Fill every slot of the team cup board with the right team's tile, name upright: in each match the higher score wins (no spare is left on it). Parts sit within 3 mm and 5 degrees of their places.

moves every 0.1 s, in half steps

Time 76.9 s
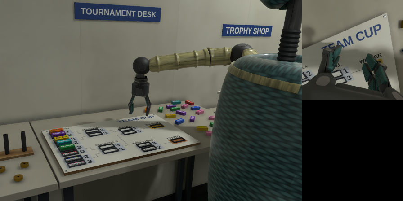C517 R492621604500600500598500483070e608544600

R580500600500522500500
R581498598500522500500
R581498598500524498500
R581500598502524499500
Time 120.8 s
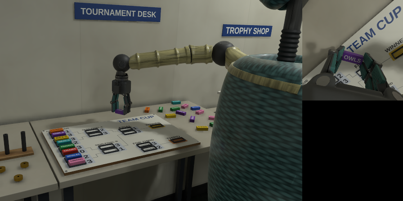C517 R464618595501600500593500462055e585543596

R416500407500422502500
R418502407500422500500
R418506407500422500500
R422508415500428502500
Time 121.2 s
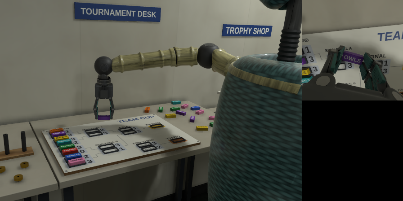C517 R448619577501600500599499513055e566545589

R434512426500438502500
R453514447500454502500
R469514466502470500500
R486512482500484500500
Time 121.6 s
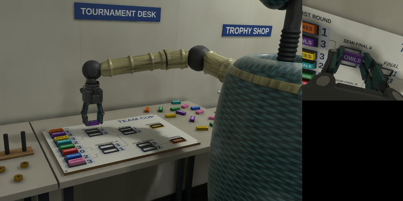C517 R437622565501600500587499549055e554548584

R495510495
R500506500500500502500
R500502500
hold
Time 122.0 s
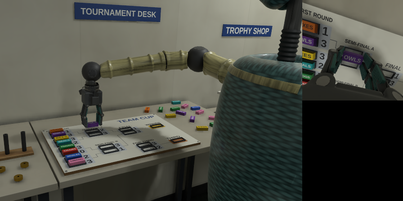C517 R437623565500600500587500550055e554549584

hold
R500500500
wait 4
R502500500
hold
hold
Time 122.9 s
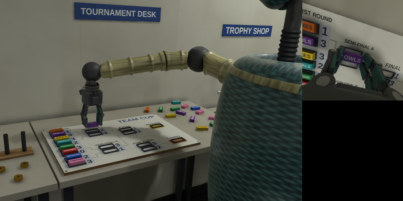C517 R437623565500600500587500549055e554549584

hold
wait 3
R500512498
R499524498
R498528500
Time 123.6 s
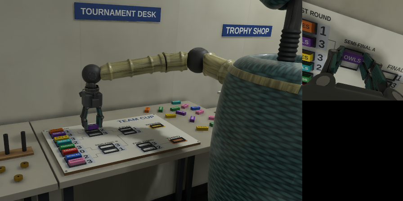C517 R437627565500600500587500549055e554550584

R500522500
R502516499
R500510500
hold
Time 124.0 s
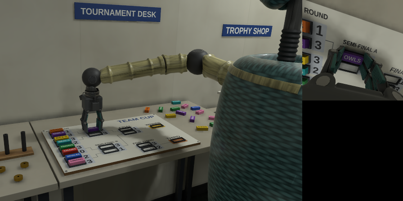C517 R437630565500600500587500549055e553552584

hold
hold
R500502498500500500515
hold
hold
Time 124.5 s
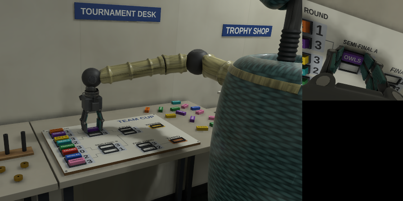C517 R437630564500600500587500550067e553552584

R500498500
hold
R500498500
hold
hold
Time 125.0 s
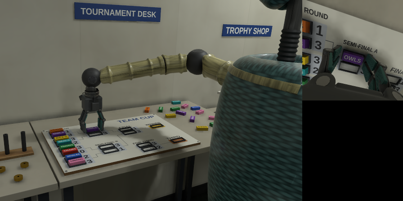C517 R437630565500600500587500549070e553552584

R500490500
R500480500
R502468500
R507464504
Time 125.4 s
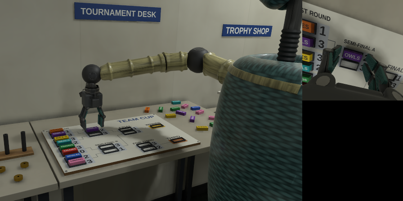C517 R437625565500600500587500549070e554550584

R523470516
R542480529500502500500
R567488547500504500500e567500535
R585496562500506500500e586502542
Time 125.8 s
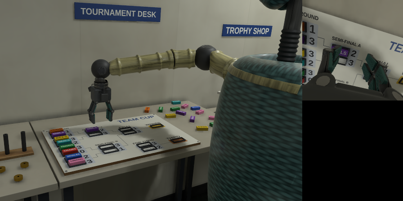C517 R448621573500600500588500548070e563548588

R596500569500506500500
R600498570500506500500
R603500573500506498500
R603500575499506498500
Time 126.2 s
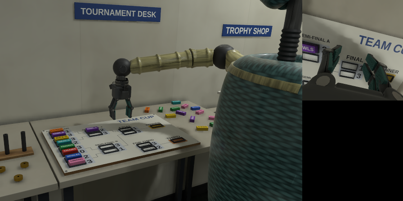C517 R470621588500600501590500544070e586547597

R603498575499506498500
R603498573500506498500e607504518
R602498571500506500500e606508514
R601500573500506500500e603508509
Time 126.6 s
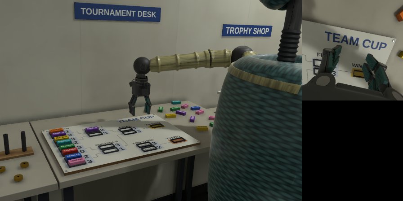C517 R490621602499600500592501540070e609547601

R601500575500506498500e600506504
R601500573500506498500e593506500
R602502571500506498500e594506496
R602504571500506498500e590510494
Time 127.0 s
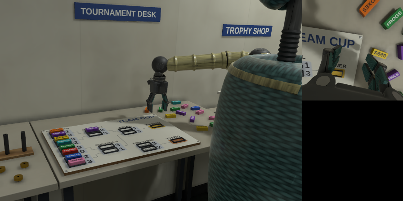C517 R513621618500600500593500536070e631549601

R593508566500506498500
R580510559500506500500
R557512543500504500500
R539514526500502498500
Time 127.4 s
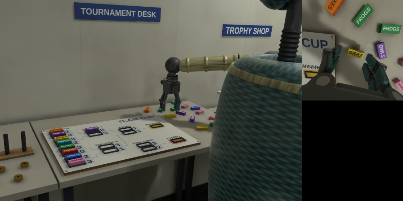C517 R530624631499600500595501532070e645551599

R518512511
R503508503
R498504500
R498502500
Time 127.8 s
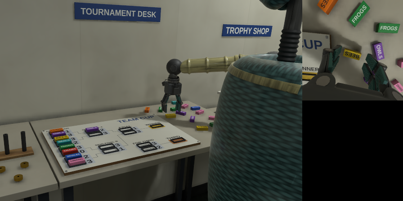C517 R533626632500600500595500532070e646552599

hold
R500500498
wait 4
R498498500
hold
R499498498
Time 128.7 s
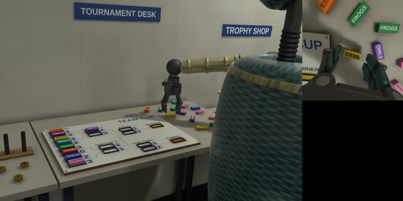C517 R533626632500600500595500532070e646552599

R499498498
hold
hold
R499512498500502500500
R499524498
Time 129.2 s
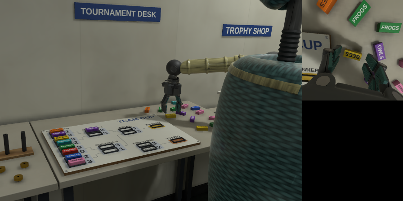C517 R532628632500600500595500531070e646552599

R499526498
R500522498
R500516498
R500510498
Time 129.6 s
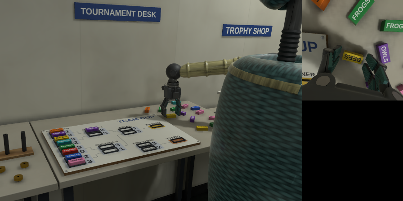C517 R533632632500600500595500531070e646554599

hold
hold
R498498500500500500474
hold
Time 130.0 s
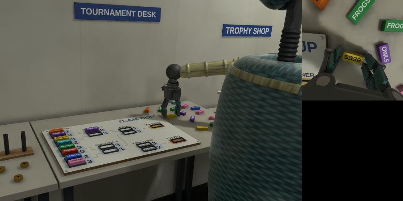C517 R533632632500600500595500531066e646554599

hold
hold
hold
hold
R500488498
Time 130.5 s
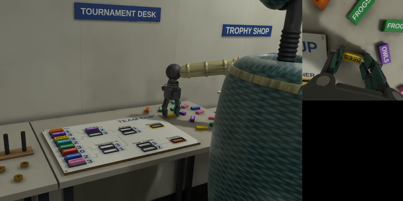C517 R532632632500600500595500531055e646554600

R500474498500502500500
R495458495500504500500
R488450489500510500500e498490500
R473450477500524500500e483486502
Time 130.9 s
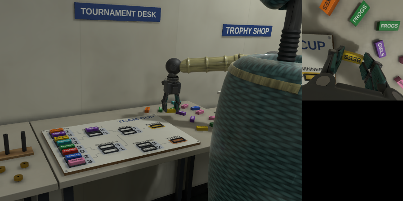C517 R531623631500600500597500525055e646551599

R456456462500540500500
R437472445500558500500
R424488434500570500500
R416496430500576500500
